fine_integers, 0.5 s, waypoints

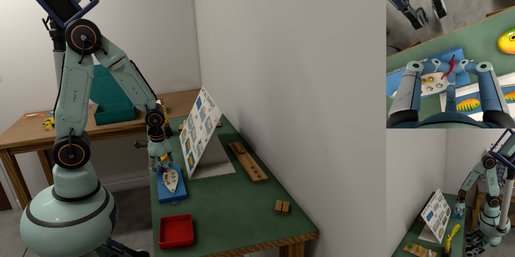R 258 64 31, -3 12 -99, 78 62 5, 0, tips 0 -9 132, 6 5 132, -6 5 132. Base. Camera 238 -938 625, 15 91 -40, 97 -21 -10
25842,6384,3069,-13213,-27606,-1397,35,0,-940,13198,621,461,13214,-572,466,13170,0,0,0

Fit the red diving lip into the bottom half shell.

25876,6396,2914,-13414,-28107,-1014,0,0,-437,12867,90,27,12756,-40,8,12733,-66,15,-3
